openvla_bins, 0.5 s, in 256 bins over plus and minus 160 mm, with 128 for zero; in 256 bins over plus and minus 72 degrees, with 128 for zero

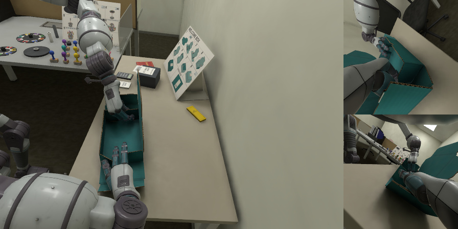R -177 247 679, -16 44 89, -15 -90 42, 38, tips 74 127 92, 37 178 119, 6 193 122. L -198 7 861, 42 52 75, -16 -77 62, 0, tips 21 -47 153, 29 -65 153, 6 -64 153. Base. Camera 1384, 11 -73 -67

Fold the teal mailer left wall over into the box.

126 130 126 123 119 132 47 127 129 128 129 128 128 128 127 129 128 128 127 128 128 128 1 128 128 128 128 128 128 128 128 128 128 128 128
